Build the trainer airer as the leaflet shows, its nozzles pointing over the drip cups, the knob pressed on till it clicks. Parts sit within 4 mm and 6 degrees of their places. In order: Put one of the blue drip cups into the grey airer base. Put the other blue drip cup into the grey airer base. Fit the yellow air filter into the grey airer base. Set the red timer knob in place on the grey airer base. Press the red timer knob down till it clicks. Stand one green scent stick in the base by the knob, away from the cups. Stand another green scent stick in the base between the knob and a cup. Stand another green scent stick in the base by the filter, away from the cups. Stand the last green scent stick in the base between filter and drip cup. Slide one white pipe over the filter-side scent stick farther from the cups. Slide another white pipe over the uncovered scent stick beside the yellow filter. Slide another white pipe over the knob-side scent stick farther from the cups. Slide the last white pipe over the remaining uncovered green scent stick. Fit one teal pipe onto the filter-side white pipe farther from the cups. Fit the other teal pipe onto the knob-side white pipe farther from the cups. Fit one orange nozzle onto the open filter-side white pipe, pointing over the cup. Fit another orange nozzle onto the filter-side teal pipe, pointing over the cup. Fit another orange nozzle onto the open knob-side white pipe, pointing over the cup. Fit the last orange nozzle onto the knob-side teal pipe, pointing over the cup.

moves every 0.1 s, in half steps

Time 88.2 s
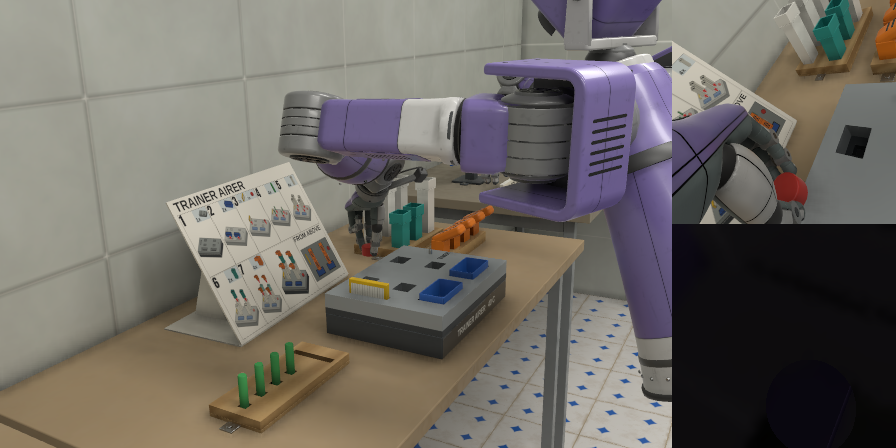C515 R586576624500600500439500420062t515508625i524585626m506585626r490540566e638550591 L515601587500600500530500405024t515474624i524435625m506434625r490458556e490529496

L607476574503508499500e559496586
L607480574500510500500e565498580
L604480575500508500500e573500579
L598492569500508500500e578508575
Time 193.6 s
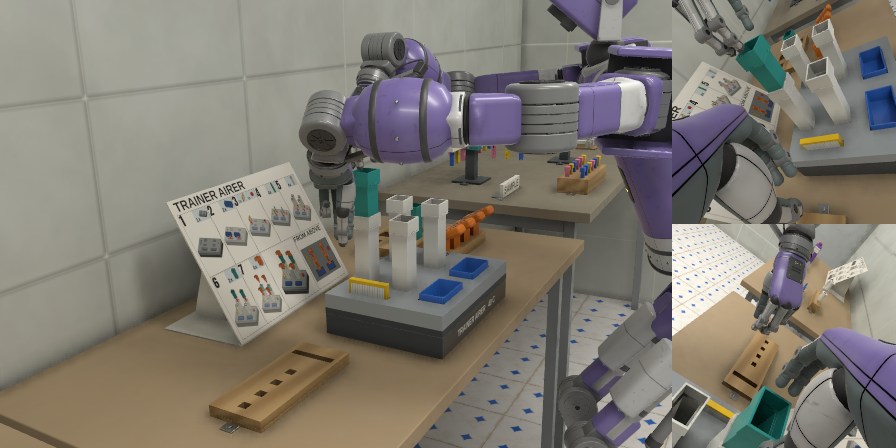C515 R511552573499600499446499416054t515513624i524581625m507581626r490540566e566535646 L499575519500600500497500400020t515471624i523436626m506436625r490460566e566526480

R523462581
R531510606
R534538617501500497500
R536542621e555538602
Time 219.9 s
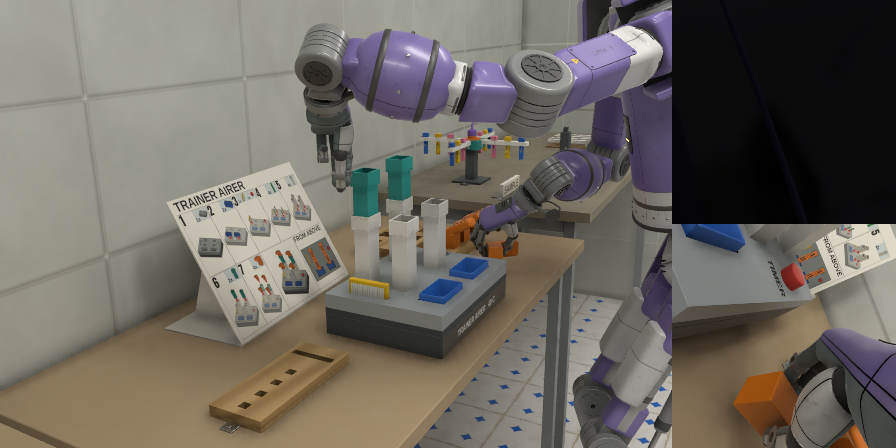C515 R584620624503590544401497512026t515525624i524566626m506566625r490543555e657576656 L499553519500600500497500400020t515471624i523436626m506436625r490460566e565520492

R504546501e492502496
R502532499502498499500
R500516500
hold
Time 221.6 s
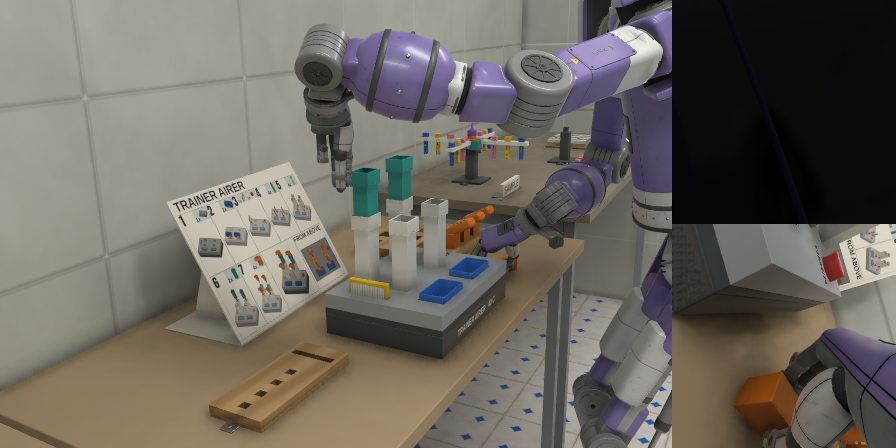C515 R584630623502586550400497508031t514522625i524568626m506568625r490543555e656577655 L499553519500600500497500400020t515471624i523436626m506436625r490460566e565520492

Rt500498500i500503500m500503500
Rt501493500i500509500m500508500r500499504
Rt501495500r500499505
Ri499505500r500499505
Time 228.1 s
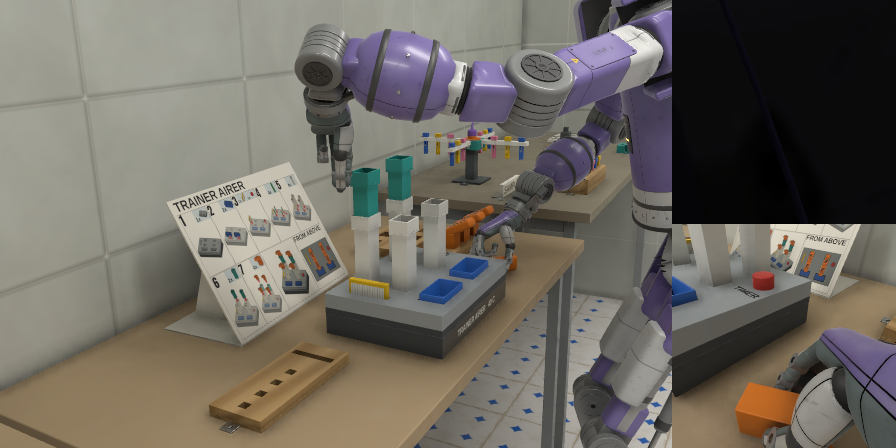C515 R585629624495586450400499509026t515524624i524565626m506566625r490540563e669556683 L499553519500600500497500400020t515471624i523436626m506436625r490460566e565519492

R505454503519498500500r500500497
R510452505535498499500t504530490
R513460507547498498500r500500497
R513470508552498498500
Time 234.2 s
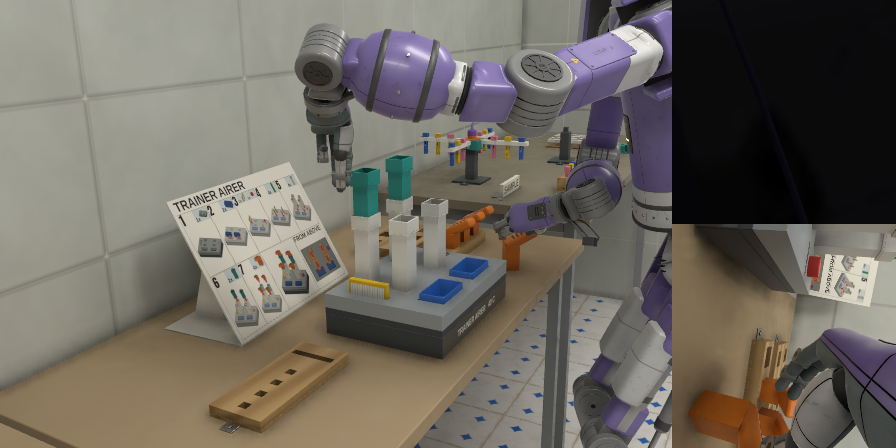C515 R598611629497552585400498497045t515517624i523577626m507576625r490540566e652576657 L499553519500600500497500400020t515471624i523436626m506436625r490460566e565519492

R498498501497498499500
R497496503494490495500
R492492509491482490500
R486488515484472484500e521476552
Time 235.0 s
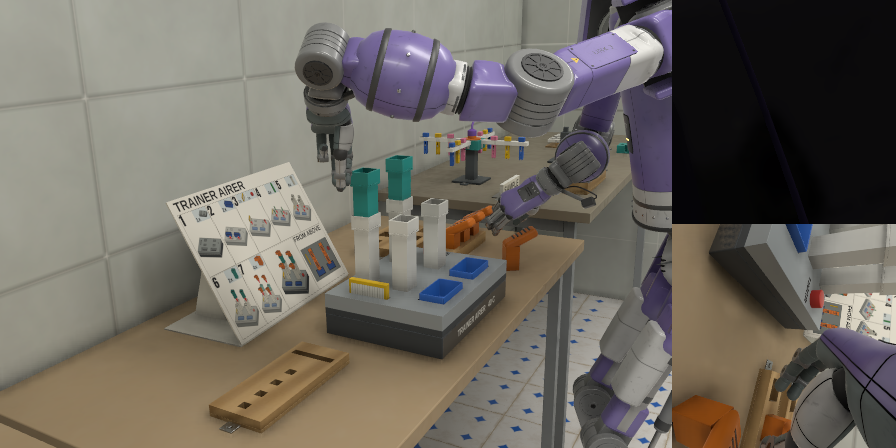C515 R592607633481570569410515460045t515517624i523577626m507576625r490540566e655565676 L499553519500600500497500400020t515471624i523436626m506436625r490460566e565519492

R485482519478458476500e490422587
R489482518476458476500e488412583
R495482516476458476500
R499484517478458476500
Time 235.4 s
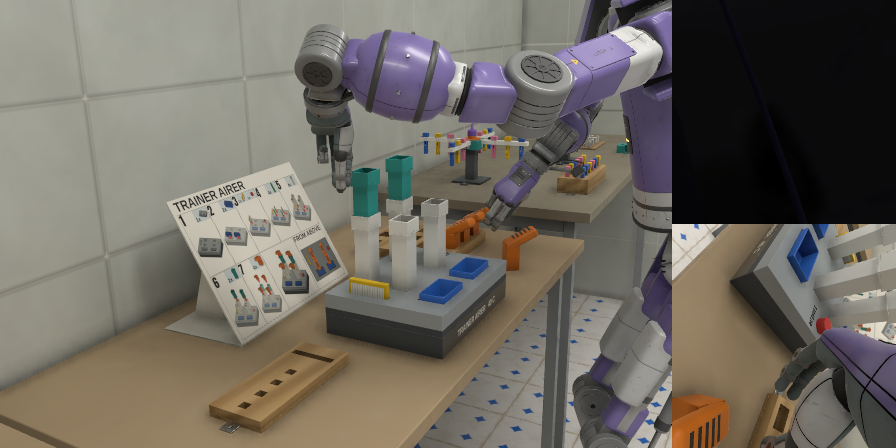C515 R590604636476584549429520432045t515517624i523577626m507576625r490540566e653548693 L499553519500600500497500400020t515471624i523436626m506436625r490460566e565520492

R503484516478458476500
R509486514477460474500
R515484514477460474500
R519486513477460474500
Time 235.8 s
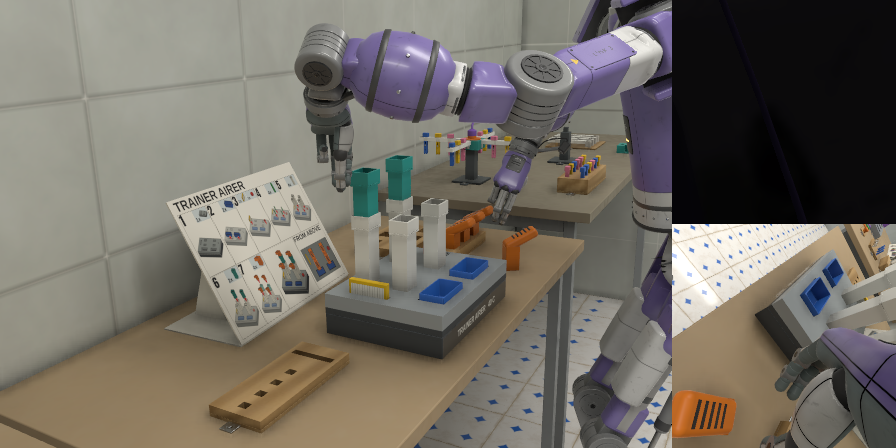C515 R593601638481594529456518412045t515517624i523577626m507576625r490540566e653530702 L499553519500600500497500400020t515471624i523436626m506436625r490460566e565520492

R523486512475458474500
R523486512476460476500
R522490510478460476500
R523496507478460476500
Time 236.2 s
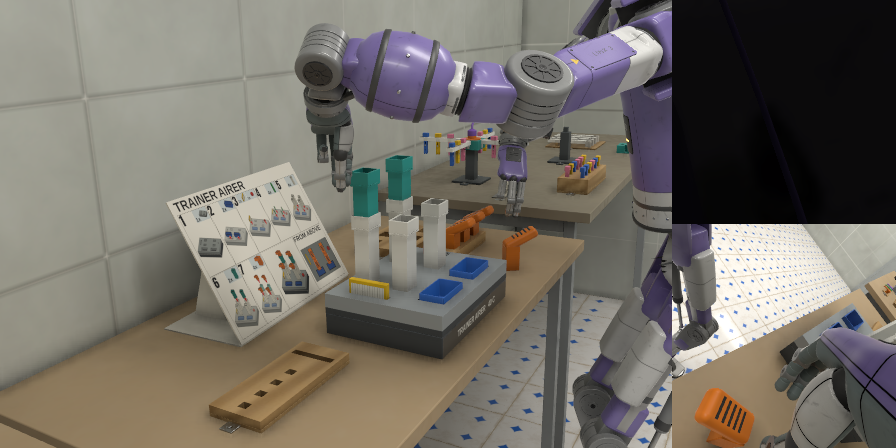C515 R598598639491599509485508401045t515517624i523577626m507576625r490540566e653520705 L499553519500600500497500400020t515471624i523436626m506436625r490460566e565520492

R520506504481466479500
R514522504487476485500
R507528502493488492500
R504518499497494497500
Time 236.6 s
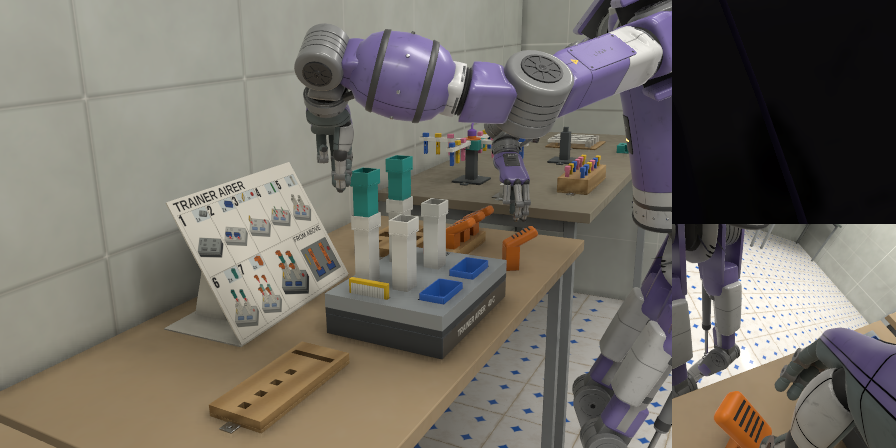C515 R600602640499600500500500400045t515517624i523577626m507576625r490540566e651523704 L499553519500600500497500400020t515471624i523436626m506436625r490460566e565520492

hold
hold
hold
R500516500
R500532500
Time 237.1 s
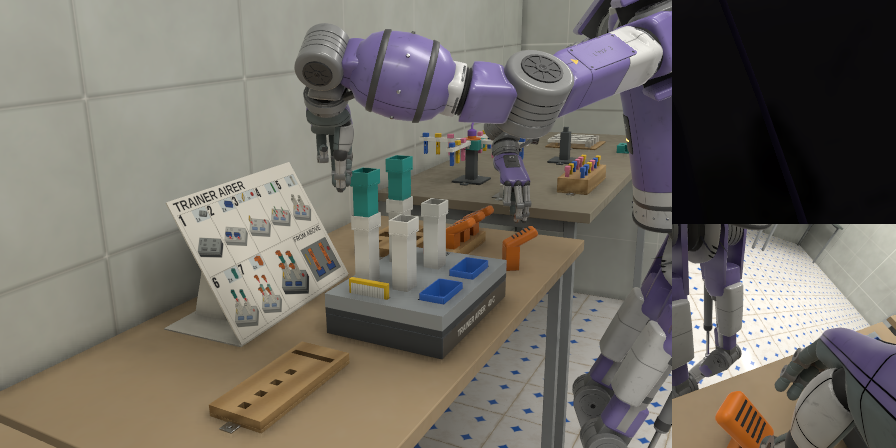C515 R600604639499600500501500400045t515517624i523577626m507576625r490540566e650524704 L499553519500600500497500400020t515471624i523436626m506436625r490460566e565520492

R500540500
R500542500500502500500
R500542500
R500540500
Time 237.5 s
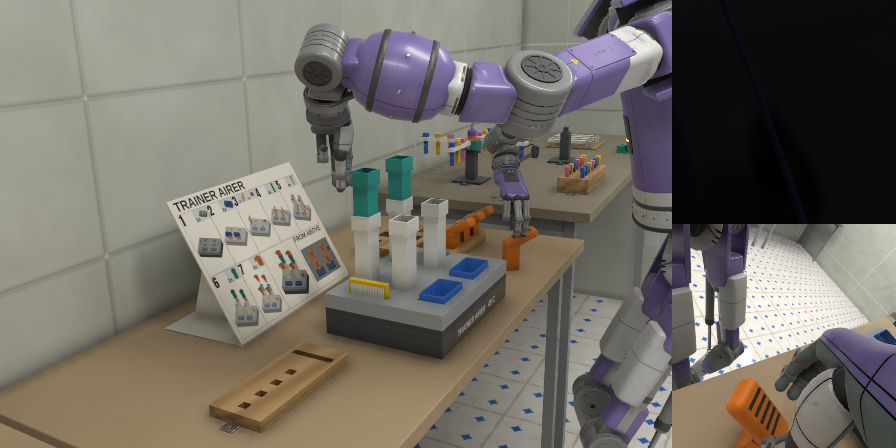C515 R600612639500600500500500400045t515517624i523577626m507576625r490540566e649529702 L499553519500600500497500400020t515471624i523436626m506436625r490460566e565520492

R500536500
R500530500
R500516500
R500506500
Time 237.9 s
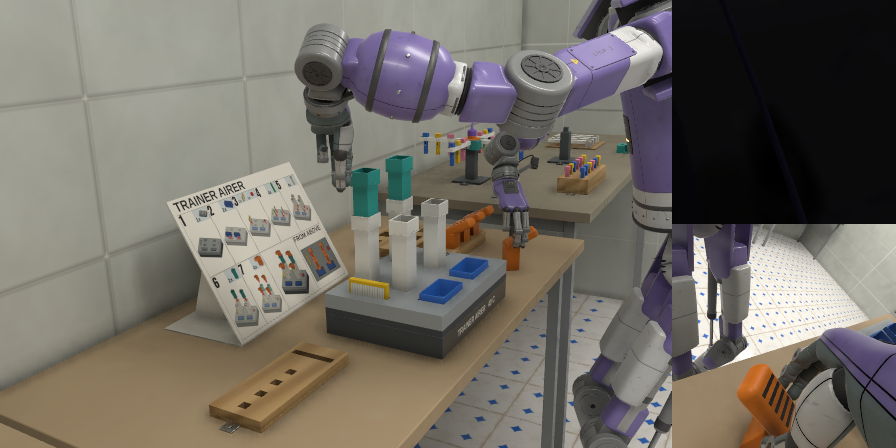C515 R600618639499600500500500400045t515517624i523577626m507576625r490540566e648532701 L499553519500600500497500400020t515471624i523436626m506436625r490460566e565520492

hold
hold
Rt500505501i500494500m500495500
hold
Rt500505500i500494500m500495500
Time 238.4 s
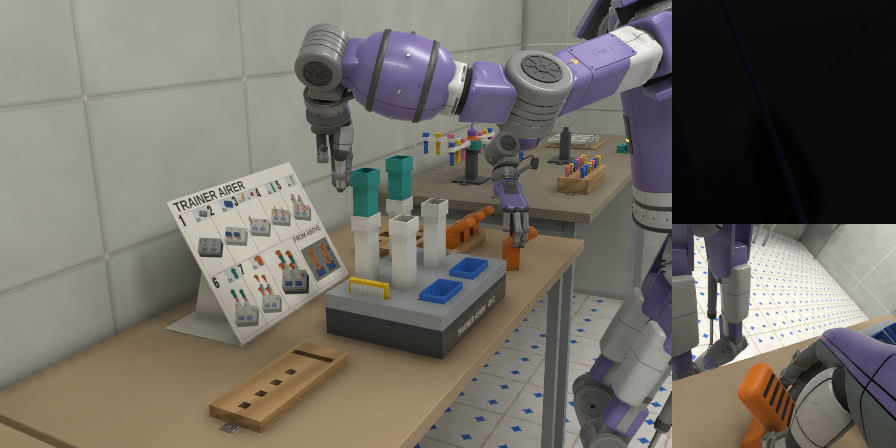C515 R600618639499600500500500400037t515521625i523572626m507572626r490540566e648532701 L499553519500600500497500400020t515471624i523436626m506436625r490460566e565520492

Rt500506500i500494500m500495500
Rt500503499i500498499m500499499
Rt501513497i500494498m499495498r500500498
Rt502524493i499490497m499490496r500500497
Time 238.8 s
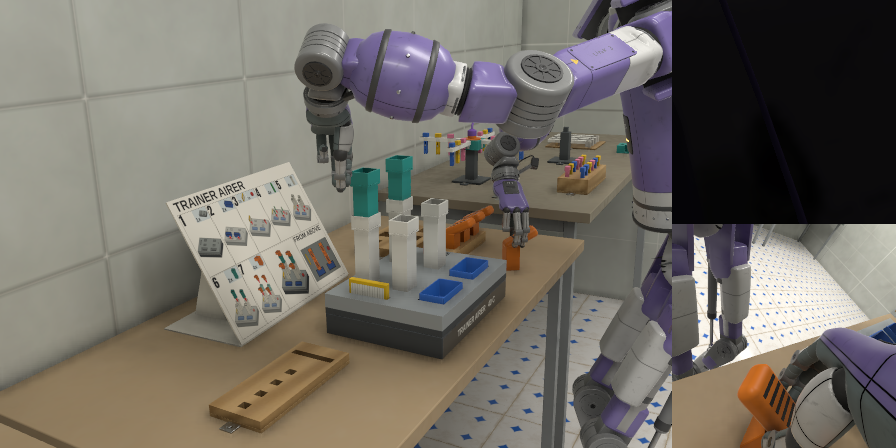C515 R600618639499600500500500400034t515522624i524571625m506571625r490541565e648532701 L499553519500600500497500400020t515471624i523436626m506436625r490460566e565520492

Rt503530490i498486496m499486495
R499488498t503529491i498485496r500500497
R496468495r500500497
R484448476499504498500
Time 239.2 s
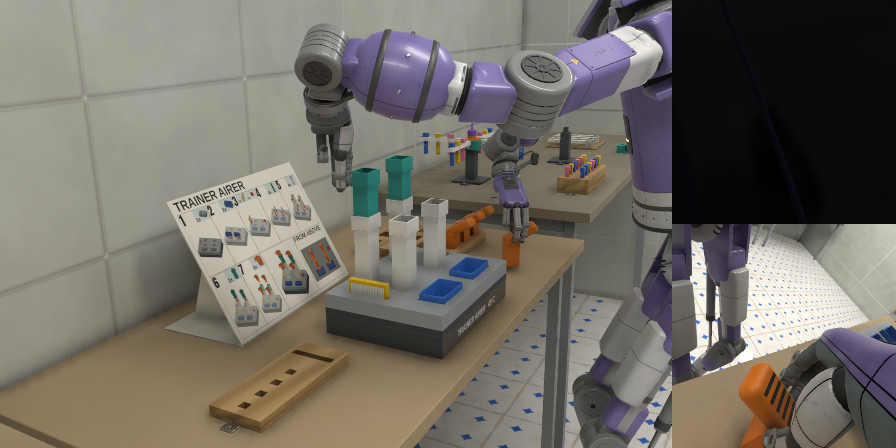C515 R600614639500600500500500400032t515523624i523571625m506571625r490541561e648531702 L499553519500600500497500400020t515471624i523436626m506436625r490460566e565520492

R464436446497510497500r500500497
R448430422497514497500e453516490
R440430410495516497500r500501497e438524482
R438434408495516497500
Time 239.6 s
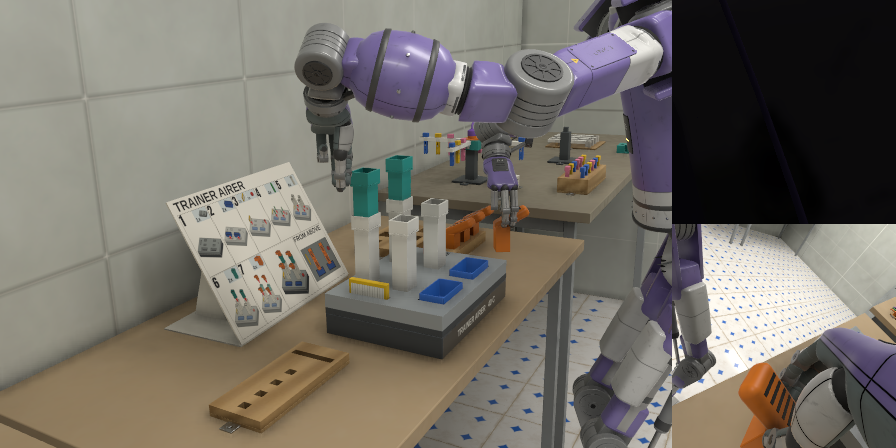C515 R589600623502600497490497401032t515523624i523571625m506571625r490541558e640533700 L499553519500600500497500400020t515471624i523436626m506436625r490460566e565519492

R437434406495518497500
R437432405495518497500r500501498
R439432406496518499500
R437430405496518499500
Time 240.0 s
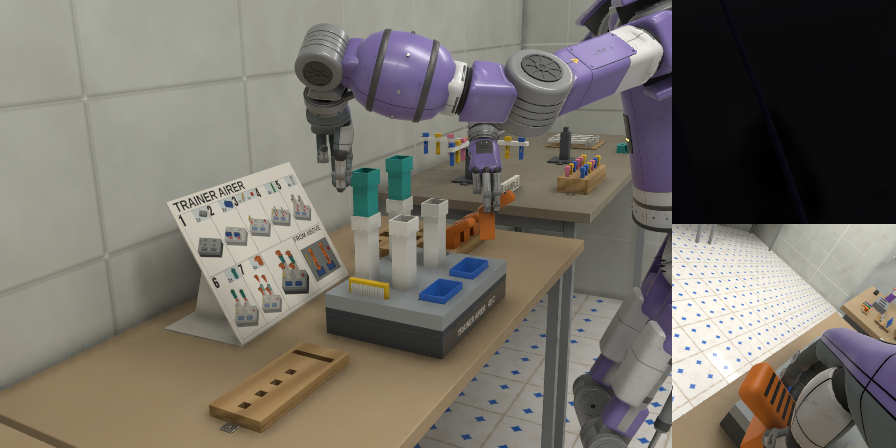C515 R576586603503600494478495403032t515523624i523571625m506571625r490542556e623540692 L499553519500600500497500400020t515471624i523436626m506436625r490460566e565519492

R437432406495518497500
R437432406495518497500
R440434408497516497500
R437434411495516497500e412486425
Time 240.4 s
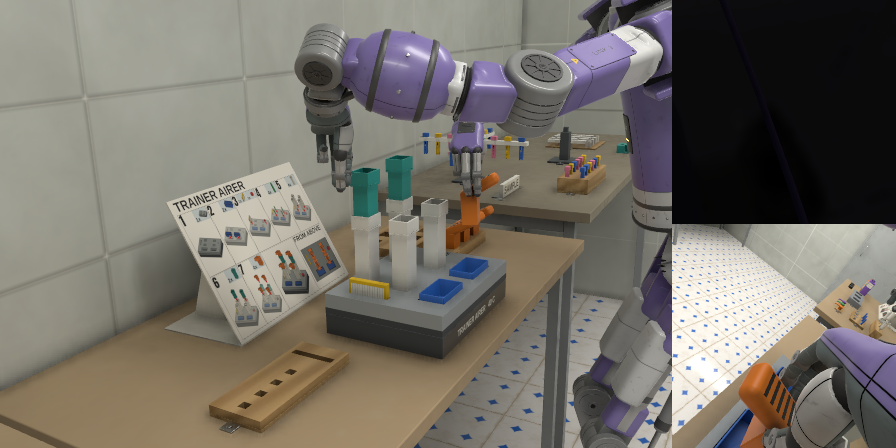C515 R564572584504600492466494406032t515523624i523571625m506571625r490542556e604542677 L499553519500600500497500400020t515471624i523436626m506436625r490460566e565519492

R429432415495518497500
R420432424495518497500
R410432434496518499500
R404436442496516499500
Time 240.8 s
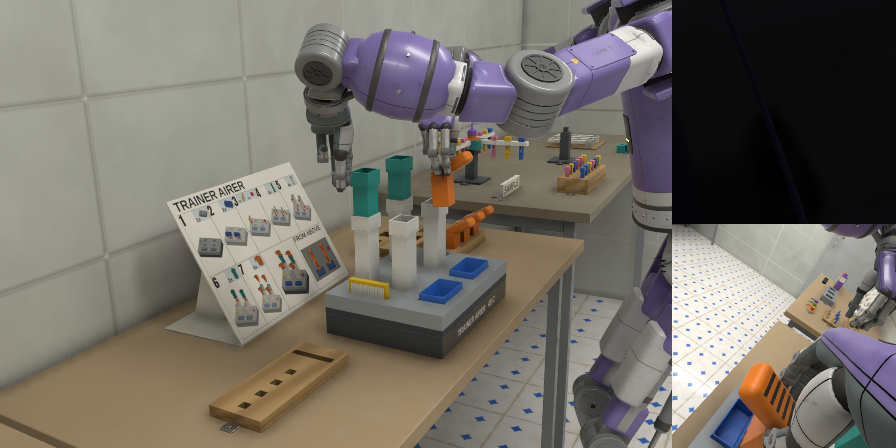C515 R546558568505599488454492411032t515523624i523571625m506571625r490542556e587536661 L499553519500600500497500400020t515471624i523436626m506436625r490460566e565520492

R403442451496516499500
R410464461496514499500
R431502473498510501500
R458532486498506501500
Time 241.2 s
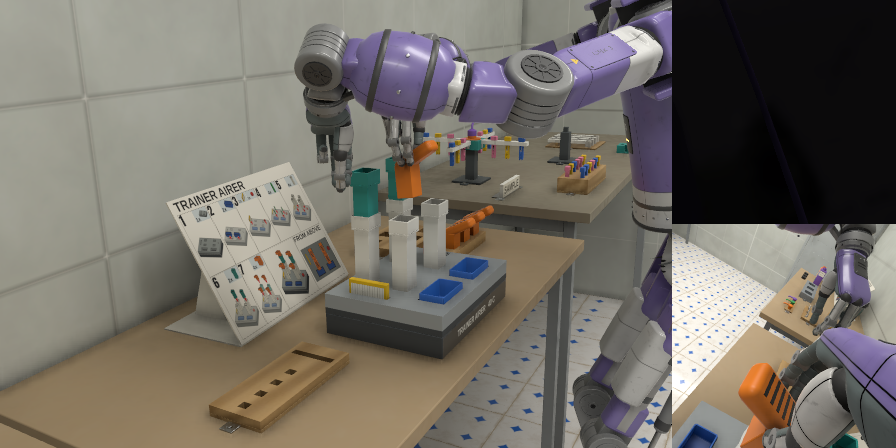C515 R530554561505599486447491416032t515523624i523571625m506571625r490542556e579530648 L499553519500600500497500400020t515471624i523436626m506436625r490460566e565520492

R480544496
R494538500
hold
R500506500
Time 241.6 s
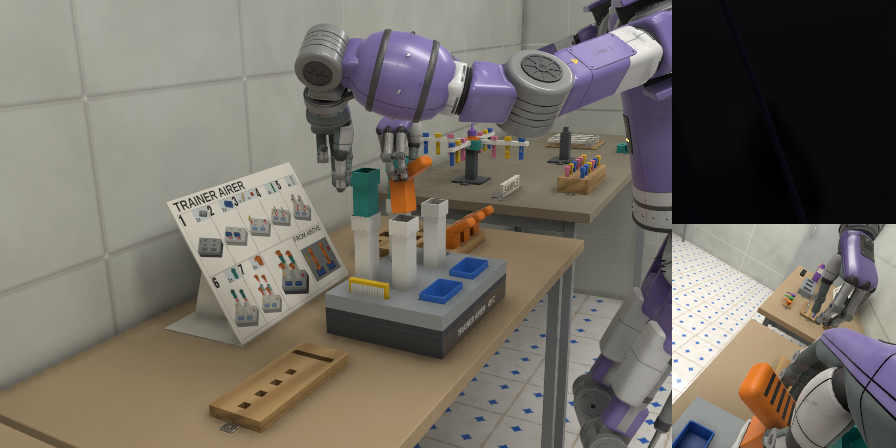C515 R529560560505599485446490416032t515523624i523571625m506571625r490542556e580533647 L499553519500600500497500400020t515471624i523436626m506436625r490460566e565520492

hold
hold
R502504499501502502500
R502510499
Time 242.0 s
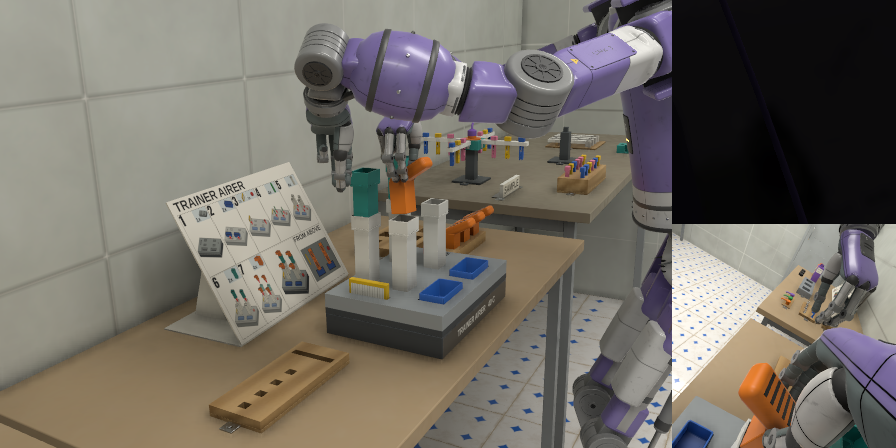C515 R529560560504599485446490417032t515523624i523571625m506571625r490542556e580534647 L499553519500600500497500400020t515471624i523436626m506436625r490460566e565520492

R502514499
R501512502
R499508504
R499504504
